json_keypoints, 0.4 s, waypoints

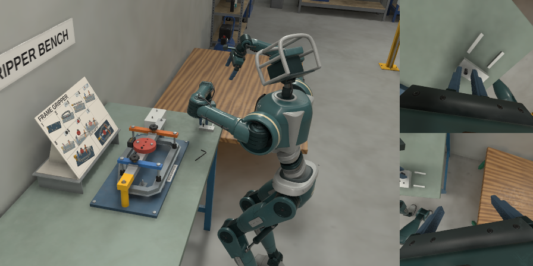R 477 -340 255, 40 -4 -92, 61 -73 30, 110. L 476 -77 40, 1 1 -100, -73 -69 -1, 22. Base. Camera -434 1545 1086, 43 -74 -51, -85 -52 5
{"right": {"points": [428.7, -335.7, 364.3, 437.2, -292.8, 235.1, 516.5, -388.2, 273.9]}, "left": {"points": [475.1, -77.8, 160.1, 460.7, -91.2, 39.8, 491.5, -62.1, 40.4]}, "base": [0.0, 0.0, 0.000]}

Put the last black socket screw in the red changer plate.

{"right": {"points": [428.6, -335.7, 364.4, 437.2, -292.7, 235.1, 516.4, -388.1, 274.0]}, "left": {"points": [475.1, -77.8, 160.2, 468.7, -83.6, 40.1, 483.5, -69.6, 40.4]}}
